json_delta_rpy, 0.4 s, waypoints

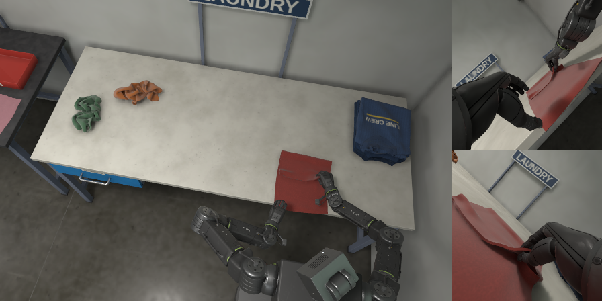R 666 -79 834, 54 20 -82, 77 27 57, 0, tips 14 31 105, 19 43 106, 3 43 107, -11 39 102, -24 40 92. L 431 98 887, 55 -15 -82, -79 22 -57, 60, tips 12 -3 105, 18 -75 105, 3 -76 105, -11 -76 102, -23 -77 91. Base. Camera -99 302 2467, 45 6 -89, 18 -98 2

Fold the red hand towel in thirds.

{"right": {"position": {"x": 2.0, "y": 0.0, "z": 20.8}, "rotation": {"roll": 0.1, "pitch": 0.0, "yaw": 0.1}, "thumb": {"thumb_x": 0.7, "thumb_y": 22.3, "thumb_z": -8.9}, "index": {"index_x": -2.2, "index_y": -12.2, "index_z": -5.1}, "middle": {"middle_x": 0.8, "middle_y": -8.1, "middle_z": -4.2}, "ring": {"ring_x": 0.3, "ring_y": -1.5, "ring_z": -0.7}, "little": {"little_x": 0.1, "little_y": 0.0, "little_z": 0.0}}, "left": {"position": {"x": -0.2, "y": 0.1, "z": 0.1}, "grip": 0.75, "thumb": {"thumb_x": 0.0, "thumb_y": 0.3, "thumb_z": 0.0}, "index": {"index_x": 0.0, "index_y": 0.2, "index_z": 0.0}, "middle": {"middle_x": 0.0, "middle_y": -0.2, "middle_z": 0.0}, "ring": {"ring_x": 0.0, "ring_y": 0.1, "ring_z": 0.0}, "little": {"little_x": -0.1, "little_y": 0.6, "little_z": 0.0}}, "base": {"forward": -0.1, "left": 0.0, "turn_left": 0.0}}
